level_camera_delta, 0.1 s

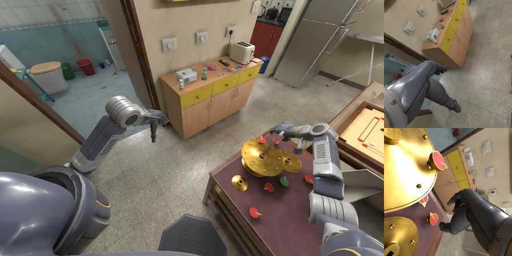R 503 603 450, 30 91 30, -70 0 71, 34, tips 15 13 124, 15 80 125, 6 44 74, -10 40 66, -21 39 60. L -152 448 373, 0 100 0, -21 0 -98, 96, tips 15 12 123, 21 -106 124, 4 -106 125, -13 -107 122, -28 -104 102. Base. Head 12 49. Camera 1529, 0 76 65, 100 0 0

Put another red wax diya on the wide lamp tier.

R521531509500512499501t500500500i500501500m500500500r500500500l500500499 L500500500 B500500500
